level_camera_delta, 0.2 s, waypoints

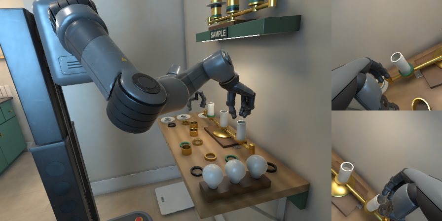R 250 260 647, -1 100 0, 94 1 35, 21, tips 17 28 124, 25 66 125, 6 65 125, -13 40 67. L 139 319 952, 2 100 0, -90 2 -43, 61, tips 16 -8 123, 27 -85 125, 6 -86 124, -13 -40 66. Base. Camera 421, -3 33 94, 100 9 0

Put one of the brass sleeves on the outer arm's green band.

R500500500500500500499t500500500i500500500m500500499r500500500 L488513482500483501501t500500500i500500500m500499500r500500501
